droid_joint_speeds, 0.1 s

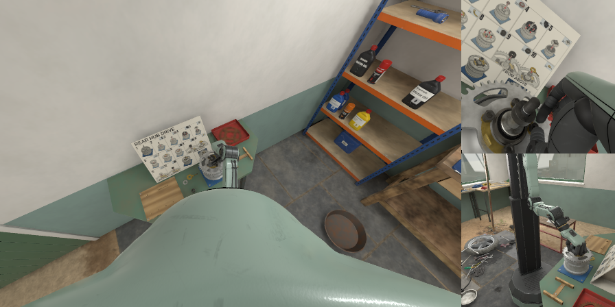R joints 3 4 97 17 -65 -27, 606 46 147, 5 2 -100, 93 37 6, 2, tips 22 41 129, 24 70 131, 8 54 79, -13 51 70. Torso joints 827. Base. Head -3 58. Camera 98 -3 992, 53 -3 -85, -5 -100 0

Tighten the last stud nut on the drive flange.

[0.23, 0.29, -0.35, 0.69, -0.53, -1.36, 0.96, 0.000, 0.000, 0.000, 0.010, 0.005, 0.000, 0.000, 0.000, 0.021, 0.000, 0.003, 0.030, 0.000, 0.000, 0.000, 0.00, 0.00, 0.00]
